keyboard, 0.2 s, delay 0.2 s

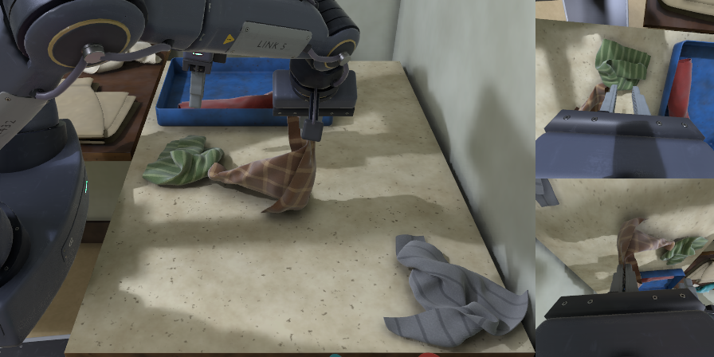R 63 434 724, 0 87 49, -100 0 1, 2. L -128 465 889, -15 99 0, 1 0 100, 26. Base. Camera 611, 0 59 81, 100 0 0

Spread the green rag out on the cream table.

L> d1 f12 s5 l2 x10
